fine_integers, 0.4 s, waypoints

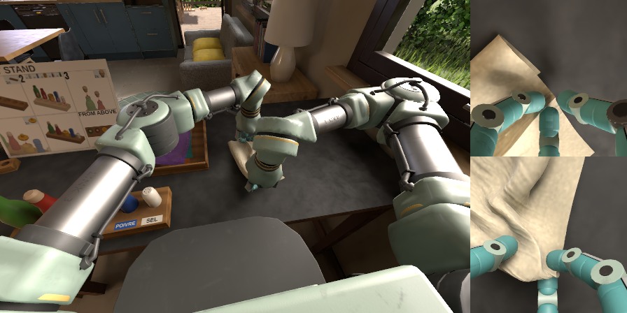R 370 -132 35, 21 -1 -98, -98 0 -21, 21, tips 0 -39 147, 8 2 145, -8 3 146. L 589 -146 22, 23 -3 -97, 97 -8 24, 8, tips 0 18 147, 11 -6 148, -5 -2 145. Base. Head -10 48. Camera 104 -16 478, 65 -11 -75, -17 -98 0
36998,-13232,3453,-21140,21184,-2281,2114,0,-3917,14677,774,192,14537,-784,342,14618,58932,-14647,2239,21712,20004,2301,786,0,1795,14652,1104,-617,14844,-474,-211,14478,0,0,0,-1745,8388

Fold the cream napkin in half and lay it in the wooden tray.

37001,-13346,4619,-21137,21177,-2287,627,0,-3929,14678,436,234,14440,-366,208,14434,58965,-14473,3801,21431,20128,2329,670,0,1731,14618,1021,-592,14765,-374,-214,14436,7,6,-2,-1761,8389
